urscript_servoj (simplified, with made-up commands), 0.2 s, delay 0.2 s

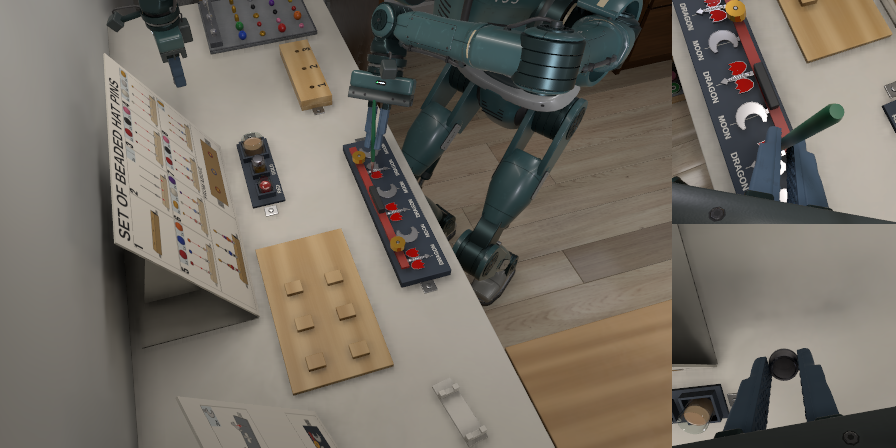R joints 110 46 -106 60 -77 95 -143, 564 -390 119, 1 0 -100, -41 -91 0, 24. L joints 113 8 -102 110 -100 96 -54, 428 18 102, 52 27 -81, 46 -89 0, 7. Torso joints 247. Base. Camera 1025 534 843, -43 -45 -78, -70 72 -3
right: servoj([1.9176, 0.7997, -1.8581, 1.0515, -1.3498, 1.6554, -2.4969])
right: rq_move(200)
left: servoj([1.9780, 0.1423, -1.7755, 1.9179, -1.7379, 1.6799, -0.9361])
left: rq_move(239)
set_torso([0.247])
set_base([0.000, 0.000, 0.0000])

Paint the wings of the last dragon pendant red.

right: servoj([1.9169, 0.7994, -1.8580, 1.0495, -1.3494, 1.6554, -2.4984])
right: rq_move(215)
left: servoj([1.9952, 0.1199, -1.7480, 1.9190, -1.7127, 1.6975, -0.9183])
left: rq_move(254)
set_base([0.000, 0.000, -0.0001])
